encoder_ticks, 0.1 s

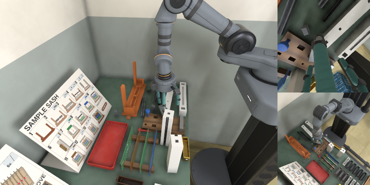R joints 24 -27 51 130 -1 8 9, 439 -53 835, -14 0 -99, -17 -98 3, 103. Torso joints 831. Base. Camera 478 600 1468, 14 -76 -64, -99 -15 -3
2322,1745,2629,3524,2042,2144,2149,103,831,0,0,2048

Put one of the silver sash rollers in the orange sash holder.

2322,1746,2628,3526,2045,2142,2145,122,831,0,0,2048
